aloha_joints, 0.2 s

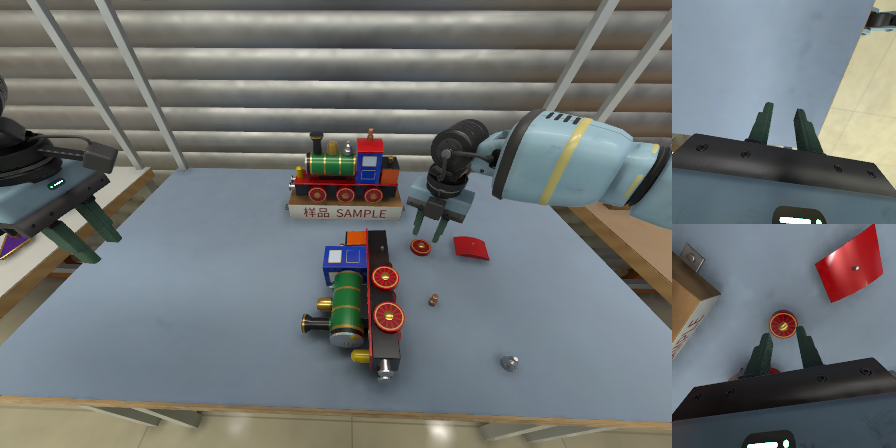R joints 131 29 -104 77 -81 81 -103, 614 -186 56, 0 0 -100, -50 -87 0, 34. L joints 145 69 -95 114 104 -101 -47, 444 359 181, -1 0 -100, -100 5 1, 30. Torso joints 317. Base. Camera 225 4 443, 73 3 -69, 4 -100 0
[2.537, 1.208, -1.665, 1.988, 1.815, -1.770, -0.823, 0.28, 2.285, 0.504, -1.821, 1.344, -1.411, 1.418, -1.806, 0.31, 0.317, 0.000, 0.000, 0.000]

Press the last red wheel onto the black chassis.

[2.537, 1.205, -1.666, 1.989, 1.814, -1.770, -0.818, 0.28, 2.285, 0.504, -1.821, 1.344, -1.411, 1.419, -1.806, 0.31, 0.317, 0.000, 0.000, 0.000]
